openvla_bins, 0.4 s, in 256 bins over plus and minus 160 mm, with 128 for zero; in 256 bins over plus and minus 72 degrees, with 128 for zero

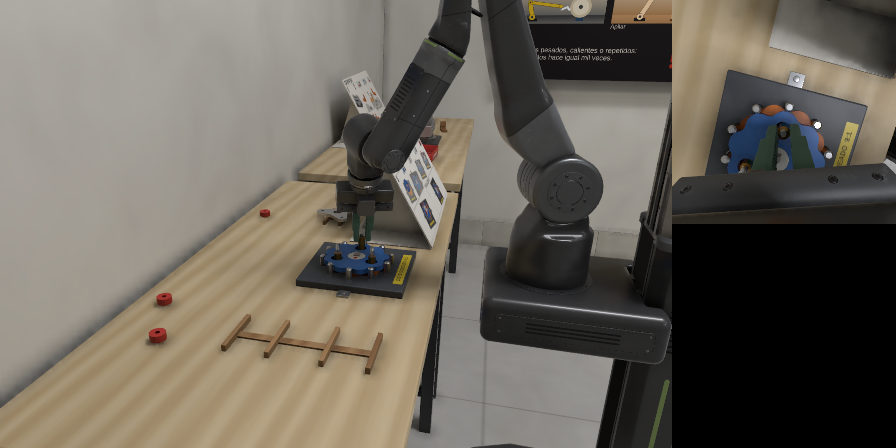R 55 22 1150, -2 81 58, 100 -3 7, 14. Base. Camera 494, 0 -94 -35

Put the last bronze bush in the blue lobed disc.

128 135 131 128 128 128 15 128 128 128
